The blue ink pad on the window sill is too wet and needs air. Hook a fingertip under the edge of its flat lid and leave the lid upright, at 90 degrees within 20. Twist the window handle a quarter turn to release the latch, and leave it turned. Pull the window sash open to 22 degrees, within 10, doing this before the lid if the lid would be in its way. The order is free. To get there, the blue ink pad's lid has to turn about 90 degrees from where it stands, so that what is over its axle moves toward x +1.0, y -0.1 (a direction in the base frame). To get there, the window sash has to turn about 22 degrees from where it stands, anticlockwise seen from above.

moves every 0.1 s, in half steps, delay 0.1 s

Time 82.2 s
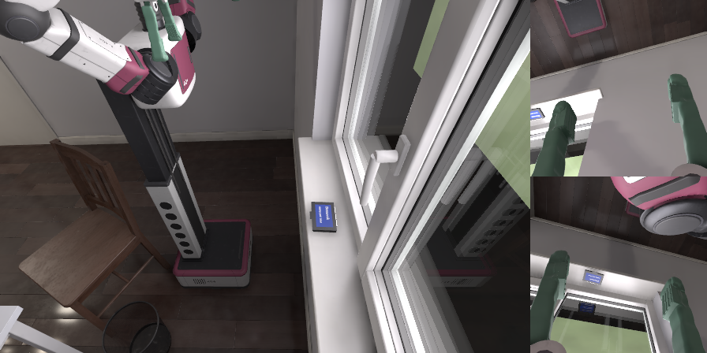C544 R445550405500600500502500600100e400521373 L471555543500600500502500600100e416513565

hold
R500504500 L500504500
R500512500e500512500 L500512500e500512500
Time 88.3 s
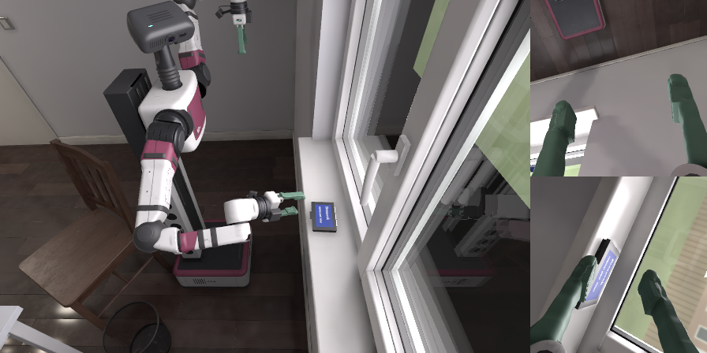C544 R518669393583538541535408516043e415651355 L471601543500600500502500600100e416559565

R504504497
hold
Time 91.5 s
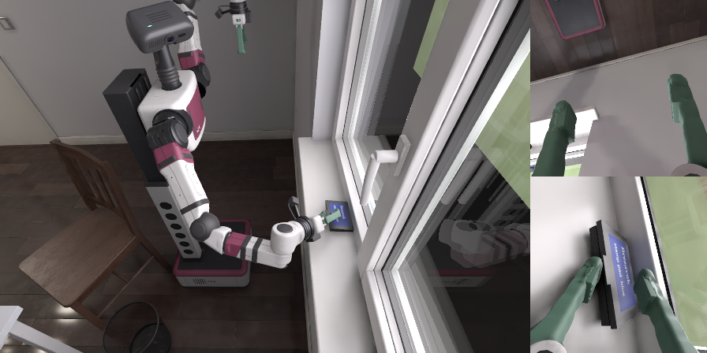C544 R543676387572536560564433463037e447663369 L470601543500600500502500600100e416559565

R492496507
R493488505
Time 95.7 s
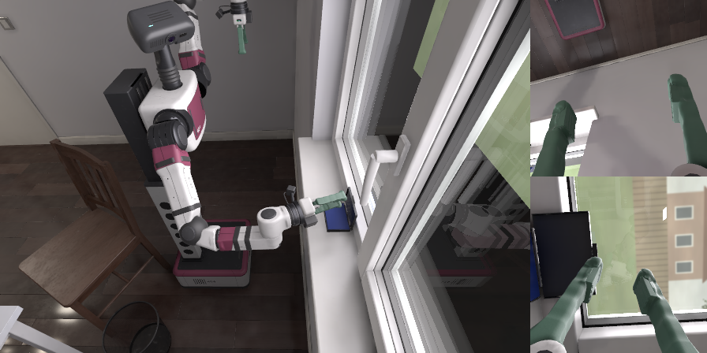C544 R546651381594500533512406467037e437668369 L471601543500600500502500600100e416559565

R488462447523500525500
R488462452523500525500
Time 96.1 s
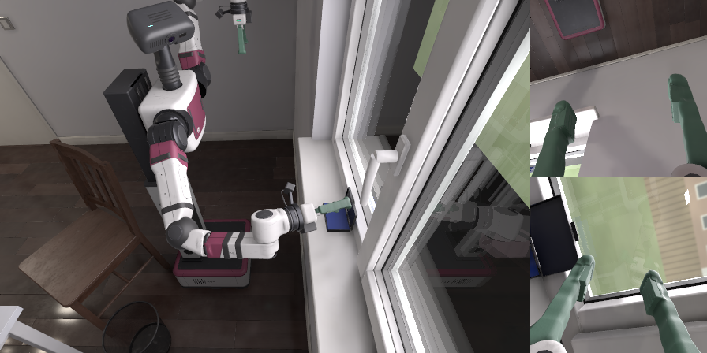C544 R543643369593513535530418451052e435653357 L471601543500600500502500600100e416559565

R485458454522506527500
R485460454522508527500
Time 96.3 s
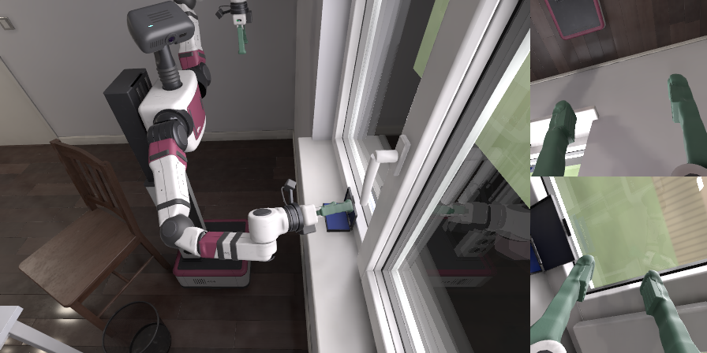C544 R542638364592520534537426443052e434645354 L471601543500600500502500600100e416559565

R486458453522510527500
R486456453523510525500
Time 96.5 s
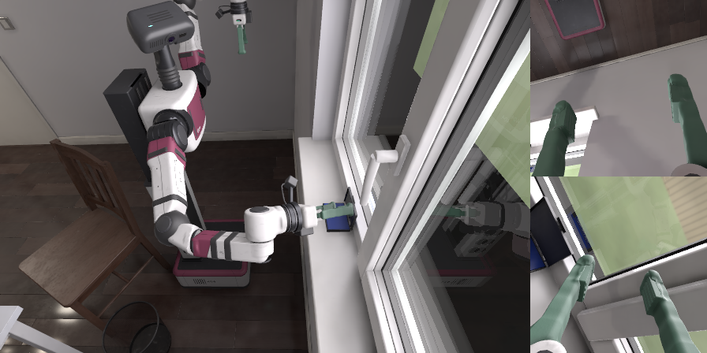C544 R540633359591526533542436436052e434638351 L471601543500600500502500600100e416559565

R486456453521512524500
R484456452521514524500
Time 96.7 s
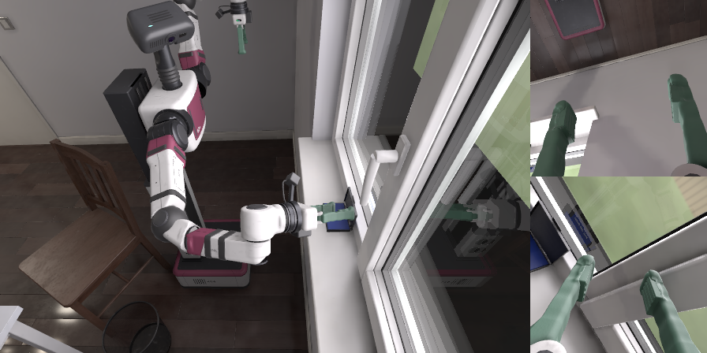C544 R538628353589532533545446429052e434632350 L471601543500600500502500600100e416559565

R482456451522514522500
R482454451523516521500
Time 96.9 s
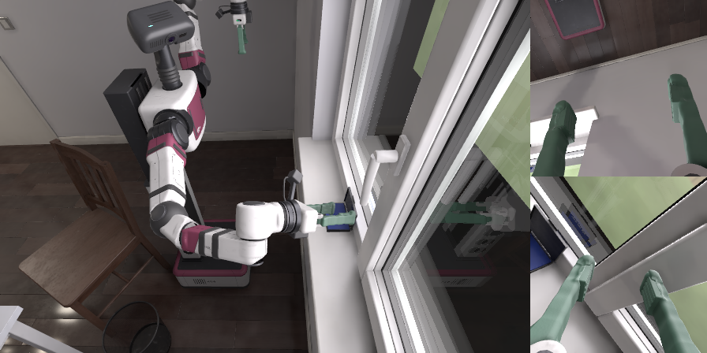C544 R536623348588537531546457422052e436627349 L471601543500600500502500600100e416559565

R482454451523518521500
R485450454521520521500
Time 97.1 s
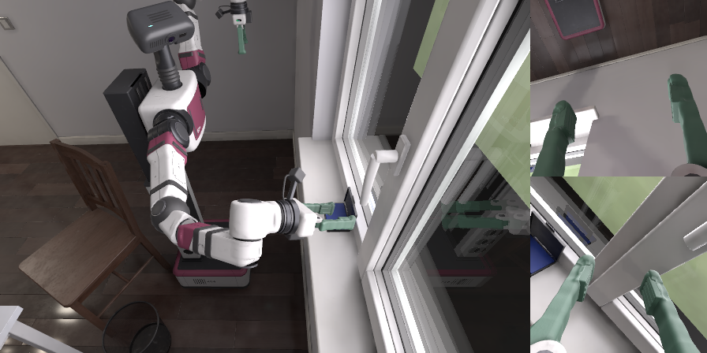C544 R534618342586542529543468416052e438623349 L471601543500600500502500600100e416559565

R494438468521520520500
R500424482521518520500
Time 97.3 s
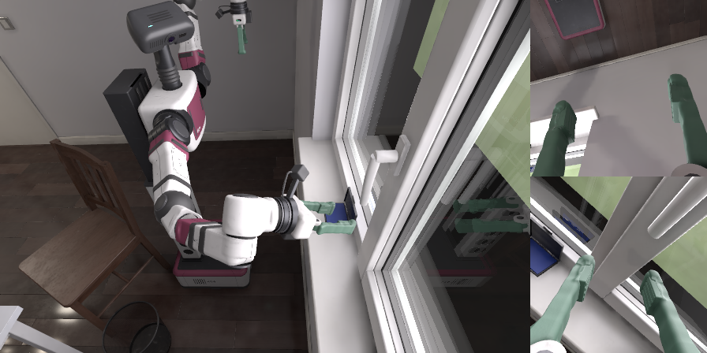C544 R532612337585546526539479410052e441618350 L471601543500600500502500600100e416559565

R505416498522518518500
R511418510521518515500
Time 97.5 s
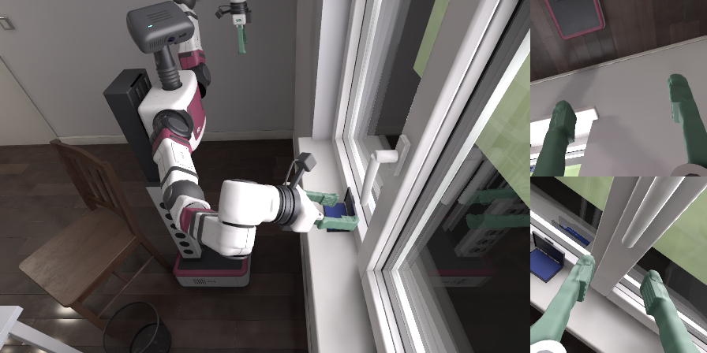C544 R533603336583550525534490407052e448612353 L471601543500600500502500600100e416559565

R506448510513512511500
R502482505
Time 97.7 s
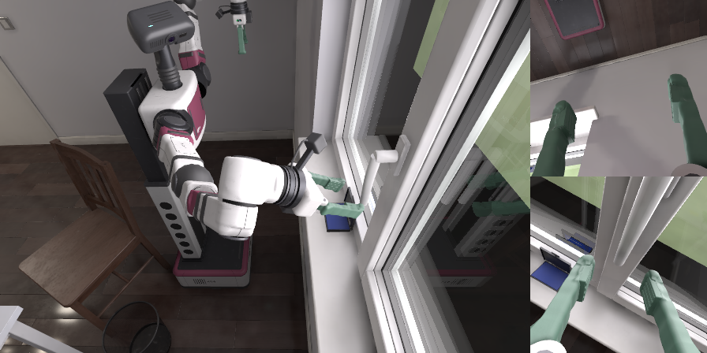C544 R534595337582552524529499404052e454604356 L471601543500600500502500600100e416559565

hold
hold
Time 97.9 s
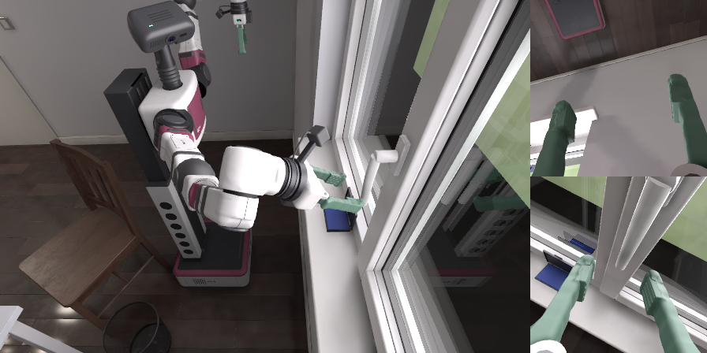C544 R534594338581553524528500404052e455601357 L471601543500600500502500600100e416559565

hold
hold
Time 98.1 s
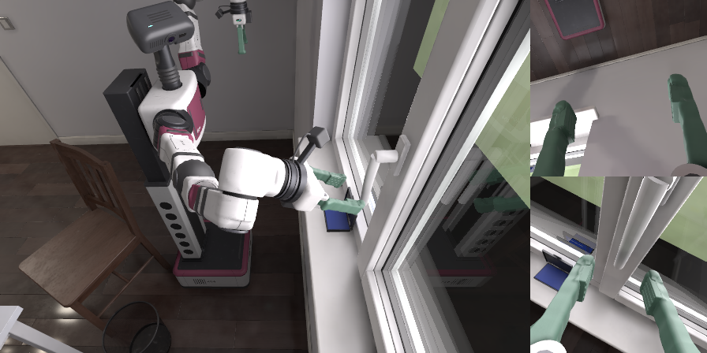C544 R534595337581553524528500404052e455601357 L471601543500600500502500600100e416559565

R521510504500502500500
R542524505501506498500
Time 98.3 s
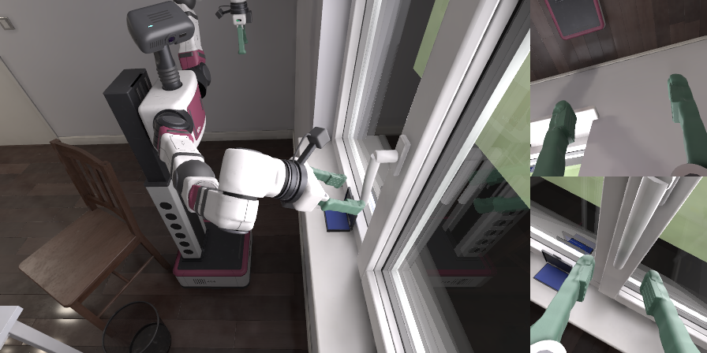C544 R534595337582553523527500404052e455601357 L471601543500600500502500600100e416559565

R544526506
R537522507
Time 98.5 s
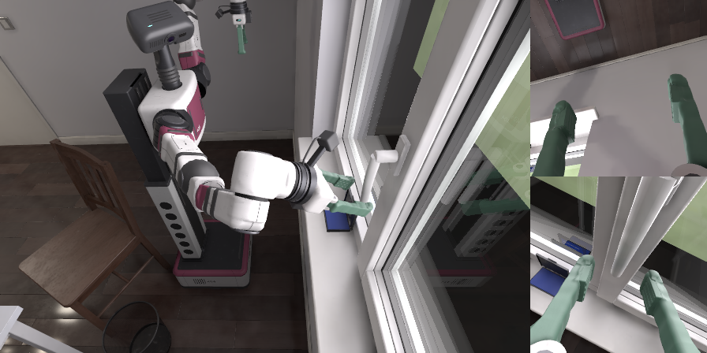C544 R539598338582552522525500403052e457603358 L470601543500600500502500600100e416559565

R528518507
R521514506
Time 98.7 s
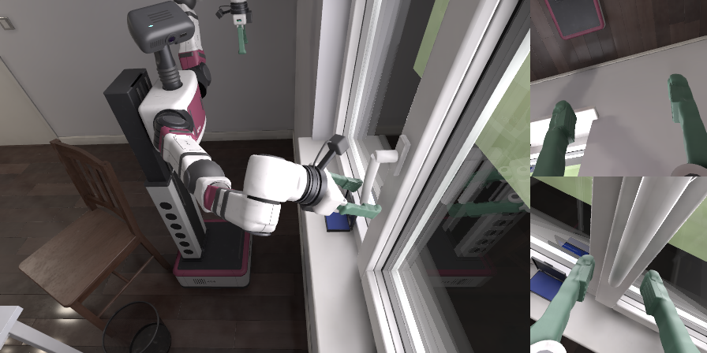C544 R543600339582552522525500403052e460603359 L471601543500600500502500600100e416559565

R512506504
hold
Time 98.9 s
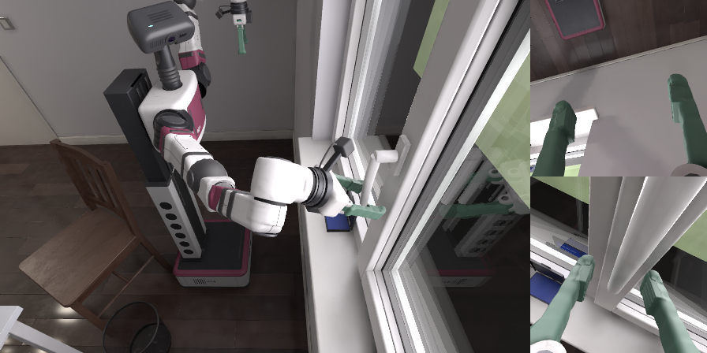C544 R545602339582552522525500403052e461604360 L471601543500600500502500600100e416559565

hold
R498500499500500500460
R498500499500500500460
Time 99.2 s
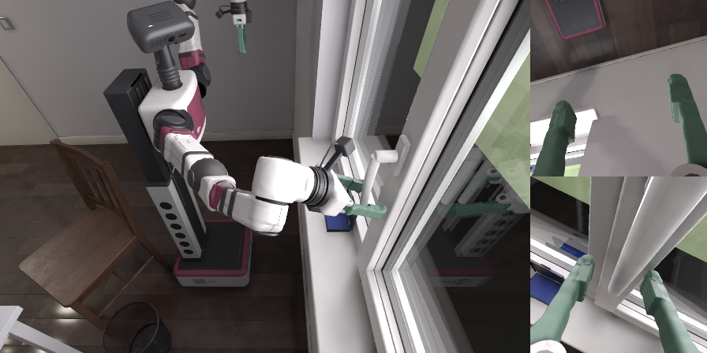C544 R546602339582552522525500403052e462604361 L471601543500600500502500600100e416559565

R500500500500500500460
hold
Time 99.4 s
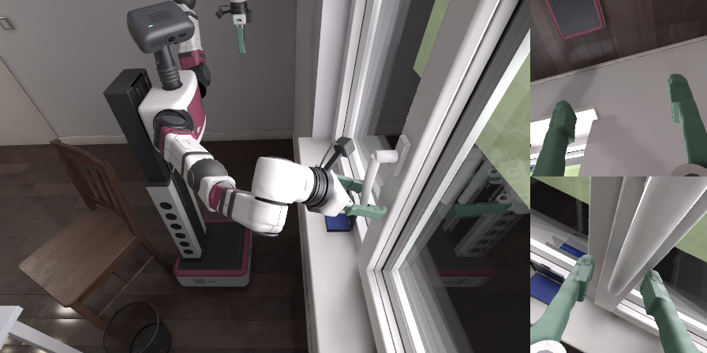C544 R545602339582552522525500403052e462604360 L471601543500600500502500600100e416559565

R499500502500500500460
R500500500499500502460
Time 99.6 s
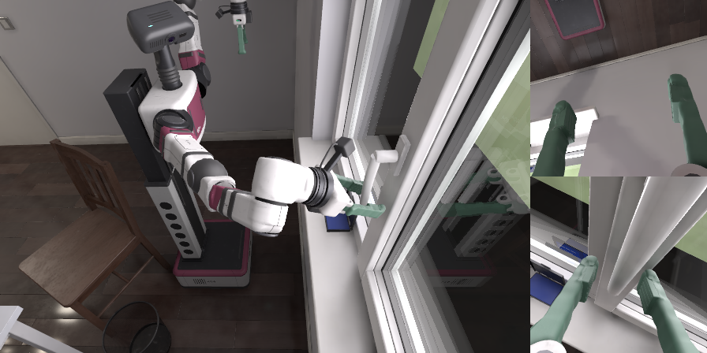C544 R545602339582552522525500403041e462604361 L471601543500600500502500600100e416559565

hold
R500500500500500500500
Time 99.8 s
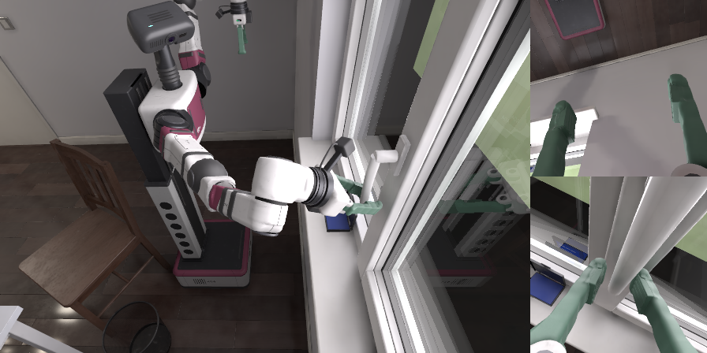C544 R545602339582553521525500403024e462603361 L471601543500600500502500600100e416559565

hold
hold
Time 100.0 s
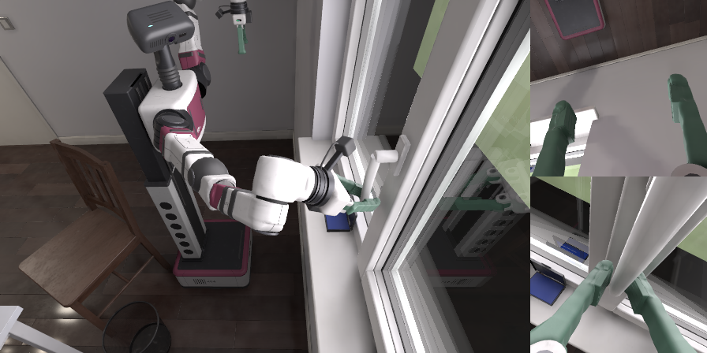C544 R546602340582553522525500403015e462603361 L471601543500600500502500600100e416559565

hold
hold
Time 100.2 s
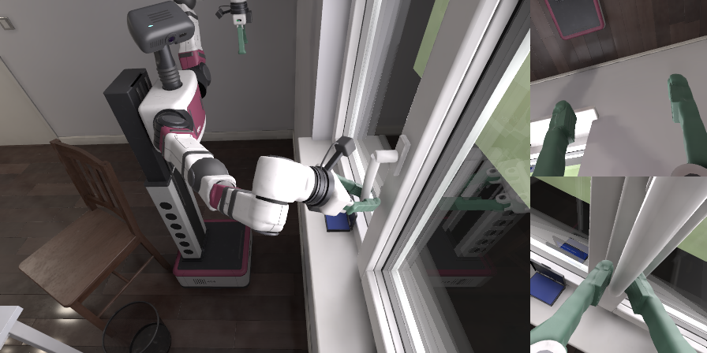C544 R546602340582553522526500403014e462603361 L471601543500600500502500600100e416559565

hold
hold
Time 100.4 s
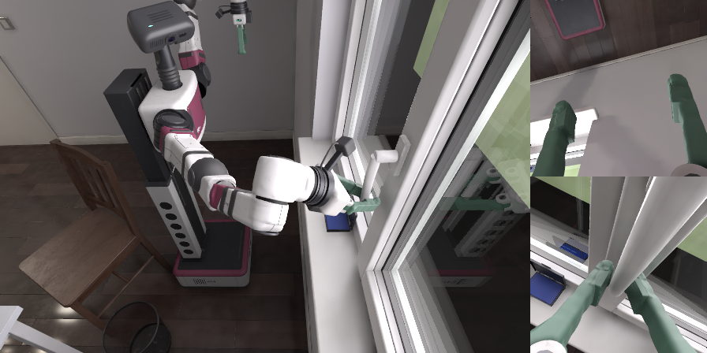C544 R546602340582553522526500403014e462603361 L471601543500600500502500600100e416559565

hold
hold
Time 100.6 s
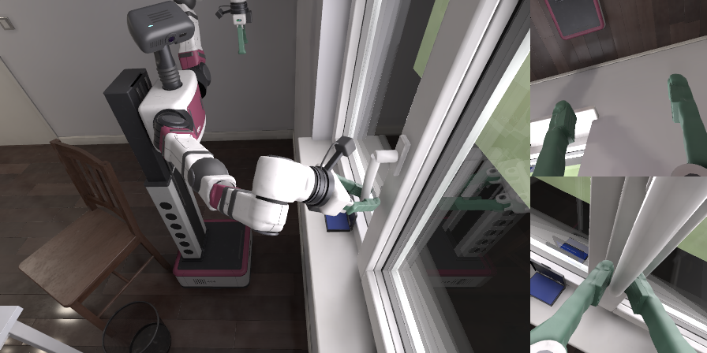C544 R546602340582553522525500403014e462603361 L471601543500600500502500600100e416559565

R499498488492500498500
R499498479483500498500
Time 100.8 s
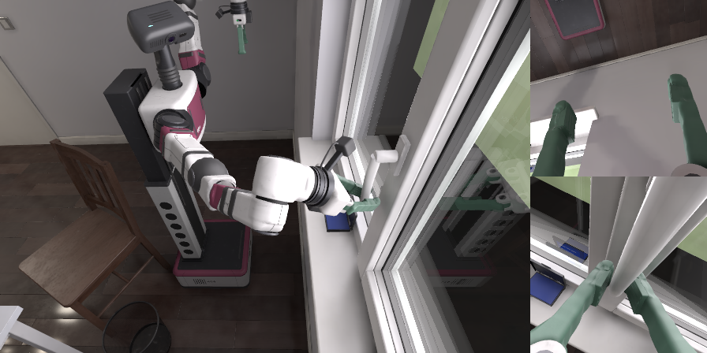C544 R546602340582553522526499403013e462603361 L471601543500600500502500600100e416559565

R498498468479502498500
R495496457477502497500
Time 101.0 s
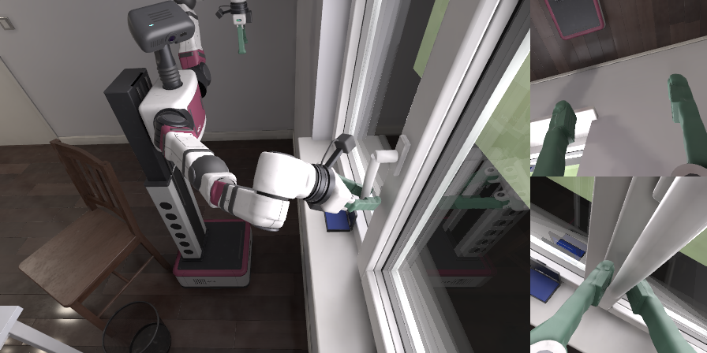C544 R546602340582554519527493404010e462603361 L471601545500600499502501600100e416559565

R494496445475504496500
R491494437475504496500 L498496481
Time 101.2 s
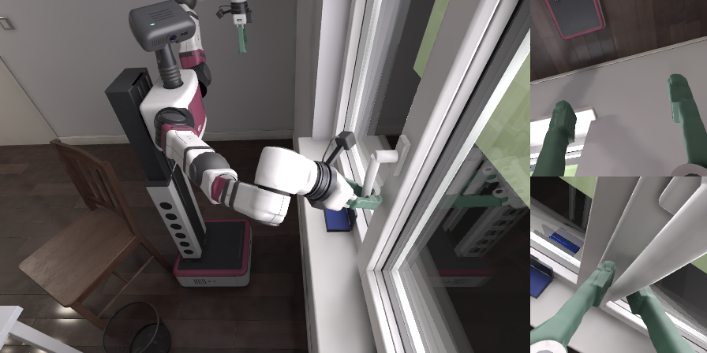C544 R547601339582556514527485405010e462602361 L471601546500600499502501600100e416559565

R488490438475504496500
R489488441475504496500
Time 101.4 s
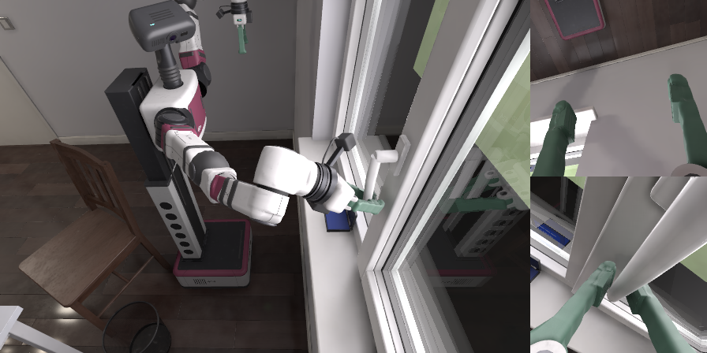C544 R547601335582556509527477407009e462601361 L471601545500600499502501600100e416558564

R489486445475502496500
R487484449475502496500
